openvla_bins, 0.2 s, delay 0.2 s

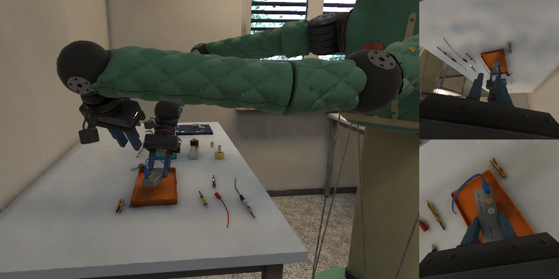R -163 106 969, -12 96 -26, -97 -6 22, 39. L -175 6 674, 14 60 79, -93 -20 31, 26. Camera 402, 0 -97 -26

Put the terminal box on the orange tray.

128 138 130 126 128 128 3 128 128 128 128 128 128 60
